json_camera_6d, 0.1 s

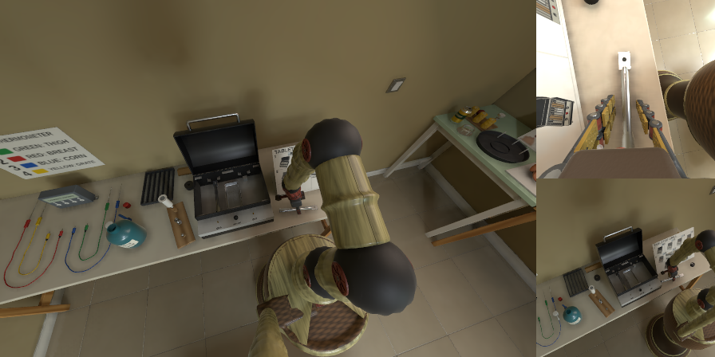R 166 162 992, 25 50 83, 10 84 -54, 42. Base. Camera 953, 0 -53 -85
{"arm": {"position": [0.166, 0.162, 0.992], "rotation": [0.964, -0.217, -0.154, 0.103, 0.838, -0.535], "gripper": 0.042}, "base": [0.000, 0.000, 0.000]}

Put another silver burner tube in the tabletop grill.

{"arm": {"position": [0.166, 0.162, 0.991], "rotation": [0.964, -0.217, -0.154, 0.103, 0.838, -0.536], "gripper": 0.002}, "base": [0.000, 0.000, 0.000]}
